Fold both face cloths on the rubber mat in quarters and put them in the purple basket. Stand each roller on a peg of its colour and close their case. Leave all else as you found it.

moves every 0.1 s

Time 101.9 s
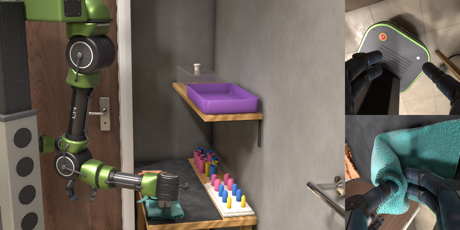C514 R491674621495580560507560420002t500490643i512509645m488509644e416630604 L407695675500600500598500481055t500537645i512464647m488464646e310623652

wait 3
R500500499499500500500
R500500500497500500500
R500499500494500500500
R499499500490500499500
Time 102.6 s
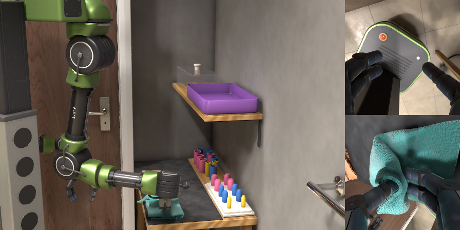C514 R491674621495582556507557418002t500490643i512509645m488509644e415630604 L407695675500600500598500481055t500537645i512464647m488464646e310623652

R499498500487500499500
R500498500485500499500
R500498501485500498500
R501498501485500498500
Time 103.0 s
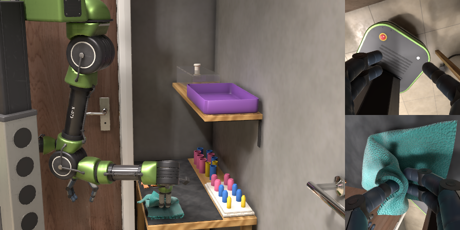C514 R491674621496591541508541409001t500491643i512510645m488509644e412629603 L407695675500600500598500481055t500537645i512464647m488464646e310623652

R500498500484500498500
R500498500484500499500
R500498500484500499500
R500498501485500498500
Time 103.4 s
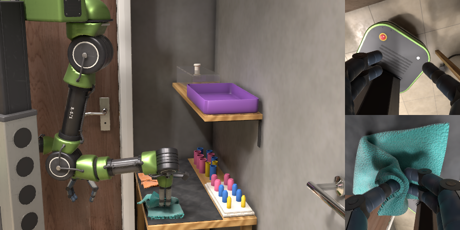C514 R492674621497597523508523403001t500491643i512510645m488510645e409629600 L407695675500600500598500481055t500537645i512464647m488464646e310623652

R500498501486500498500
R500498501487500498500
R501499500490500499500
R500499500493500500500
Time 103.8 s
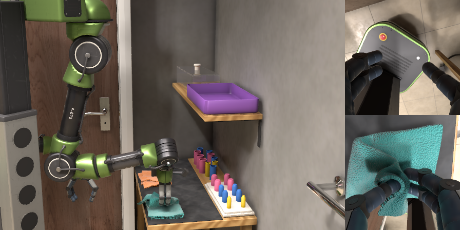C514 R492673621499600509509509401001t500491643i512510645m488510645e408629596 L407695675500600500598500481055t500537645i512464647m488464646e310623652

R500499500497500500500
hold
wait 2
R500500498499500500500t500507497i500494497m500495498
R500500497498500500500t500501500i500499500m500500499
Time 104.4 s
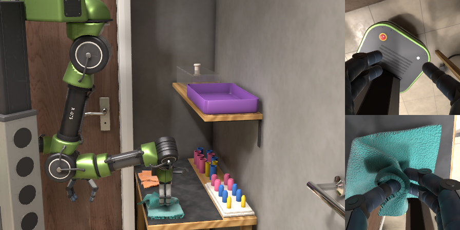C514 R492673621499600507509507401001t500491643i512510645m488510645e409629595 L407695675500600500598500481055t500537645i512464647m488464646e310623652

R500500496497500500500t500493502i500505501m500506501
R500500496497500499500t500490503i500507502m500507502
R500500496497500499500t500488503i500509501m500509502
R500500496t500493501i500506500m500505501
